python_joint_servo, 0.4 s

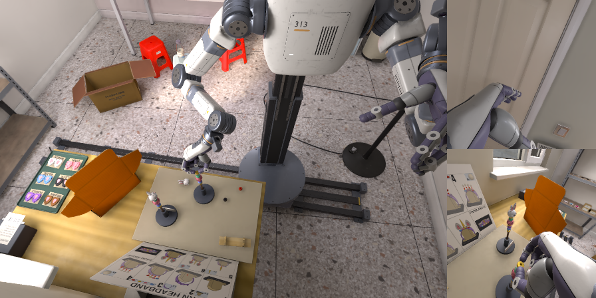R joints -9 39 -15 128 -8 -100 116, 413 -364 211, 37 4 -93, 11 -99 0, 2, tips 18 34 107, 19 58 109, 6 44 67, -10 42 60, -21 41 54. L joints 59 16 -22 122 30 -88 84, 571 42 678, 42 -78 -46, -91 -34 -25, 96, tips 15 12 123, 21 -106 124, 4 -106 125, -13 -107 122, -28 -104 102. Torso joints 897. Base. Camera 833 -199 1032, -54 -8 -84, -7 100 -5
right.servo_j([-0.163, 0.686, -0.257, 2.232, -0.136, -1.746, 2.026])
right.gripper.move(0.002)
right.move_thumb(0.018, 0.034, 0.107)
right.move_index(0.019, 0.058, 0.109)
right.move_middle(0.006, 0.044, 0.067)
right.move_ring(-0.010, 0.042, 0.060)
right.move_little(-0.021, 0.041, 0.054)
left.servo_j([1.036, 0.275, -0.388, 2.127, 0.519, -1.544, 1.464])
left.gripper.move(0.096)
left.move_thumb(0.015, 0.012, 0.123)
left.move_index(0.021, -0.106, 0.124)
left.move_middle(0.004, -0.106, 0.125)
left.move_ring(-0.013, -0.107, 0.122)
left.move_little(-0.028, -0.104, 0.102)
torso.move(0.897)
base.move(0.000, 0.000, 0.000)

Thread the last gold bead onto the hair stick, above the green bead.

right.servo_j([-0.172, 0.683, -0.260, 2.219, -0.145, -1.728, 2.033])
right.gripper.move(0.000)
right.move_thumb(0.019, 0.037, 0.105)
right.move_index(0.019, 0.054, 0.107)
right.move_ring(-0.010, 0.042, 0.059)
right.move_little(-0.021, 0.041, 0.053)
